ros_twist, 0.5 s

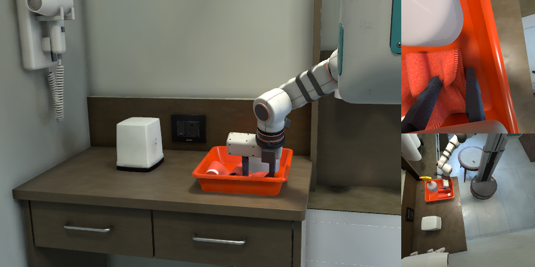R 271 -622 810, 7 -37 -93, -100 -3 -6, 52. Camera 130 547 1204, 25 -94 -23, -97 -25 -3

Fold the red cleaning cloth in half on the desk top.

twist: {linear: {x: 0.027, y: 0.001, z: 0.001}, angular: {x: 0.00, y: 0.02, z: 0.00}}
gripper: {position: 0.031}
